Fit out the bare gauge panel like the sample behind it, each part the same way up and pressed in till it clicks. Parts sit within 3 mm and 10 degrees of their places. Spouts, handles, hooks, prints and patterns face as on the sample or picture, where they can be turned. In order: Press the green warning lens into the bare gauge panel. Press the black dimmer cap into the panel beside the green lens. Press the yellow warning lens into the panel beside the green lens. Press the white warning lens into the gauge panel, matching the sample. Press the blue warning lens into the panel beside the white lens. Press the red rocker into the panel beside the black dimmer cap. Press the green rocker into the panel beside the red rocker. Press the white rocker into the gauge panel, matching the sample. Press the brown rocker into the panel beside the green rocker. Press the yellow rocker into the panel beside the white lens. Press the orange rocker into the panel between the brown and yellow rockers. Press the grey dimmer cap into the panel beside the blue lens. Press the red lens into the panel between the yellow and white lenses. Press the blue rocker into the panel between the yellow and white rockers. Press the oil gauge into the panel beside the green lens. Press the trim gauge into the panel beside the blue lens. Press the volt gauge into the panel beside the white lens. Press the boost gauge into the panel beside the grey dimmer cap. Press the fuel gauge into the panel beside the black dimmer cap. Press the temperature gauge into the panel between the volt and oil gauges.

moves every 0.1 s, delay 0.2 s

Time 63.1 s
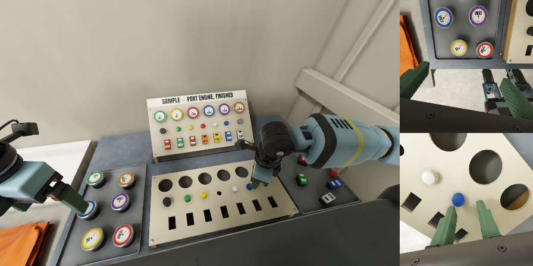C544 R546622318500600500541500591031e618558298 L421581282500600500600500498110e357547245 E489544

R545500522
R545500523500502500500
R545501522500503499500
R545500521
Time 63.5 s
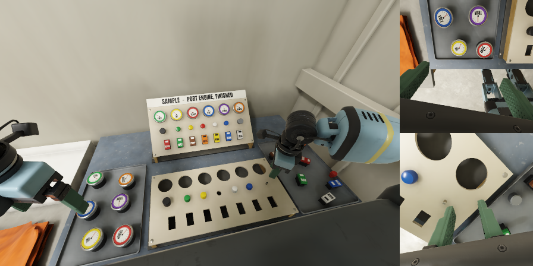C544 R565621327500600500543500590035e627554286 L421581282500600500600500498110e357547245 E489544

R545500522500502500500
R545500522500502500500
R545500522500502500500
R545501522500502499500
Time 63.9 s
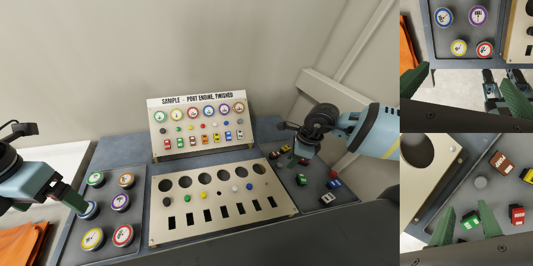C544 R584621337500600500546500589035e632552279 L421581282500600500600500498110e357547245 E489544

R543506521500502499500
R539511519500502500500
R529517514501502500500
R517520508501502499500
